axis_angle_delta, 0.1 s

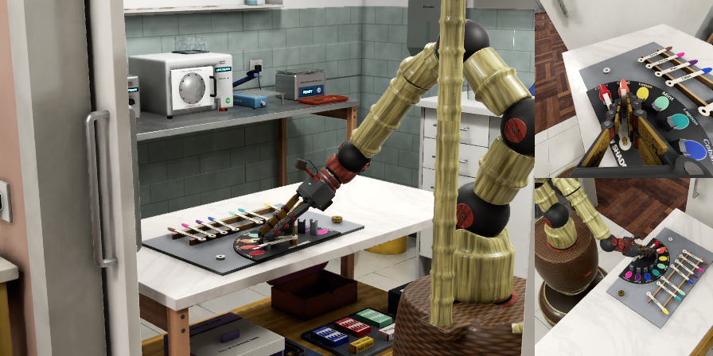R 481 216 46, 32 70 -64, 91 -42 0, 10. Camera -992 1401 648, 76 -61 -24, -63 -78 -1

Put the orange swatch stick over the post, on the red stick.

position: 0.0 0.0 -0.1; rotation: -0.89 0.40 -0.20 0.1; gripper: 2.5
